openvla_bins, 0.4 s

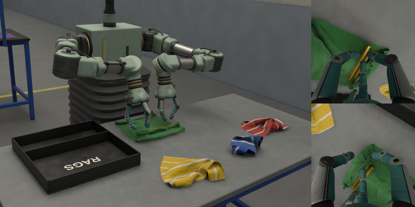R -52 85 1482, 19 98 4, -57 8 82, 49, tips 0 -33 147, 28 16 146, -28 16 146. L 50 59 1628, 7 97 23, 99 -9 7, 20, tips 0 18 147, 16 -9 146, -15 -9 146. Base. Camera 655, 4 -94 -34

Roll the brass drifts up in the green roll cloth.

128 128 127 128 128 128 88 128 128 128 128 128 128 128 128 128 134 128 115 126 184 130 55 128 131 128 131 126 128 125 126 128 128 128 128
